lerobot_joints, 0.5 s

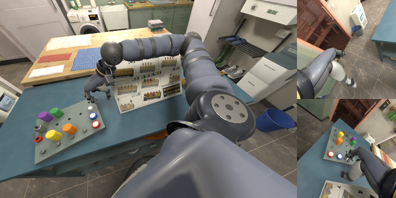R joints 93 53 -87 122 87 -58 13, 454 -99 159, 0 0 -100, 53 85 0, 39, tips 15 20 124, 24 74 125, 7 74 125, -10 40 66, -21 39 60. L joints 58 134 -55 123 96 -53 30, 297 558 239, 0 0 -100, -87 -48 0, 96, tips 15 12 123, 21 -106 124, 4 -106 125, -13 -107 122, -28 -104 102. Torso joints 679. Base. Head -45 52. Camera 103 -53 523, 43 -43 -79, -71 -70 0
{"right_j1.pos": 93.0, "right_j2.pos": 53.3, "right_j3.pos": -86.6, "right_j4.pos": 122.3, "right_j5.pos": 86.7, "right_j6.pos": -57.9, "right_j7.pos": 13.5, "right_grip.pos": 40, "right_thumb_x.pos": 14.7, "right_thumb_y.pos": 19.8, "right_thumb_z.pos": 124.1, "right_index_x.pos": 24.2, "right_index_y.pos": 73.8, "right_index_z.pos": 125.0, "right_middle_x.pos": 6.9, "right_middle_y.pos": 73.5, "right_middle_z.pos": 124.8, "right_ring_x.pos": -9.6, "right_ring_y.pos": 40.5, "right_ring_z.pos": 65.9, "right_little_x.pos": -21.5, "right_little_y.pos": 38.9, "right_little_z.pos": 59.8, "left_j1.pos": 58.0, "left_j2.pos": 134.2, "left_j3.pos": -55.4, "left_j4.pos": 122.9, "left_j5.pos": 95.9, "left_j6.pos": -53.2, "left_j7.pos": 30.1, "left_grip.pos": 100, "left_thumb_x.pos": 15.1, "left_thumb_y.pos": 12.0, "left_thumb_z.pos": 123.1, "left_index_x.pos": 21.1, "left_index_y.pos": -105.7, "left_index_z.pos": 124.2, "left_middle_x.pos": 4.0, "left_middle_y.pos": -106.2, "left_middle_z.pos": 125.3, "left_ring_x.pos": -12.5, "left_ring_y.pos": -106.9, "left_ring_z.pos": 121.5, "left_little_x.pos": -28.1, "left_little_y.pos": -104.4, "left_little_z.pos": 102.2, "t1.pos": 679.0, "forward.pos": 0.0, "left.pos": 0.0, "turn_left.pos": 0.0, "pan.pos": -45.3, "tilt.pos": 52.4}

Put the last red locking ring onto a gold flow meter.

{"right_j1.pos": 92.6, "right_j2.pos": 31.0, "right_j3.pos": -89.2, "right_j4.pos": 108.3, "right_j5.pos": 78.4, "right_j6.pos": -56.8, "right_j7.pos": 24.6, "right_grip.pos": 40, "right_thumb_x.pos": 14.1, "right_thumb_y.pos": 19.9, "right_thumb_z.pos": 124.1, "right_index_x.pos": 24.2, "right_index_y.pos": 74.6, "right_index_z.pos": 125.0, "right_middle_x.pos": 6.9, "right_middle_y.pos": 74.3, "right_middle_z.pos": 124.9, "right_ring_x.pos": -9.6, "right_ring_y.pos": 39.7, "right_ring_z.pos": 65.2, "right_little_x.pos": -21.2, "right_little_y.pos": 38.9, "right_little_z.pos": 59.0, "left_j1.pos": 58.0, "left_j2.pos": 134.3, "left_j3.pos": -55.1, "left_j4.pos": 122.9, "left_j5.pos": 96.2, "left_j6.pos": -53.5, "left_j7.pos": 30.0, "left_grip.pos": 100, "left_thumb_x.pos": 15.1, "left_thumb_y.pos": 12.0, "left_thumb_z.pos": 123.1, "left_index_x.pos": 21.1, "left_index_y.pos": -105.7, "left_index_z.pos": 124.2, "left_middle_x.pos": 4.0, "left_middle_y.pos": -106.2, "left_middle_z.pos": 125.3, "left_ring_x.pos": -12.5, "left_ring_y.pos": -106.9, "left_ring_z.pos": 121.5, "left_little_x.pos": -28.1, "left_little_y.pos": -104.4, "left_little_z.pos": 102.2, "t1.pos": 677.1, "forward.pos": 0.0, "left.pos": 0.0, "turn_left.pos": 0.0, "pan.pos": -45.3, "tilt.pos": 52.5}
